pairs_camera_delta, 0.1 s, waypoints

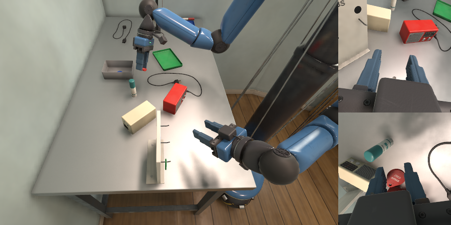R -124 -207 776, -20 86 47, 31 -40 86, 32. L 107 54 546, -59 -29 76, 75 -53 38, 43. Base. Camera 615, 4 -62 -79

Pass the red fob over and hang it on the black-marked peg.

R: position x=+68 y=+41 z=-55 rotation rx=-15.3 ry=-8.1 rz=-4.2 grip=-3 | L: position x=+13 y=-35 z=+10 rotation rx=+1.8 ry=+7.6 rz=+14.5 | base forward=+0 left=+0 turn_left=+0.0
